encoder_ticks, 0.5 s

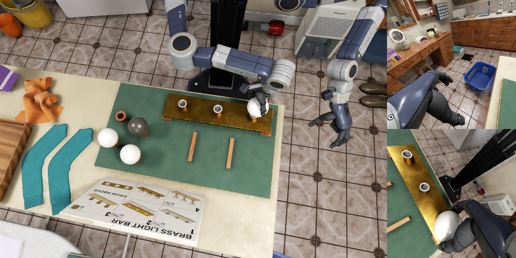R joints -22 92 -86 53 98 -101 -127, 424 157 1026, 39 16 -91, -83 -35 -42, 73, tips 15 2 125, 24 90 125, 6 90 125, -10 42 56, -22 42 51. L joints 83 99 -105 108 54 -44 101, 507 395 1016, 32 -29 -90, -68 -74 0, 86, tips 15 4 124, 24 -97 125, 7 -97 125, -10 -41 66, -21 -39 59. Torso joints 615. Base. Camera 841 16 1895, -32 -10 -94, -13 99 -6
1801,3091,1065,2646,3166,895,599,73,15,2,125,24,90,125,6,90,125,-10,42,56,-22,42,51,2997,3175,851,3273,2661,1547,3197,86,15,4,124,24,-97,125,7,-97,125,-10,-41,66,-21,-39,59,615,0,0,2048

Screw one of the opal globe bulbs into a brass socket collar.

1809,3078,1057,2686,3147,918,628,59,17,32,123,23,73,125,6,76,123,-10,42,57,-21,41,52,2997,3175,851,3273,2661,1547,3196,86,15,4,124,24,-98,126,7,-97,125,-10,-41,65,-21,-39,59,615,0,0,2048
